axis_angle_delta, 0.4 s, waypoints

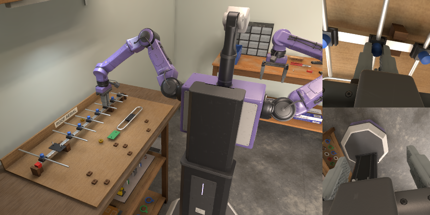R 380 -189 300, 0 0 -100, 0 -100 0, 94. L 111 695 91, 0 1 -100, 100 0 0, 16. Base. Camera -957 -151 859, 78 35 -52, 40 -91 -1

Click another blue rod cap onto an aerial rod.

right position: 0.0 0.1 0.1
left position: 0.0 -0.1 0.6; rotation: -0.98 -0.09 0.19 0.3; gripper: 0.0
base: 0.0 0.0 0.0
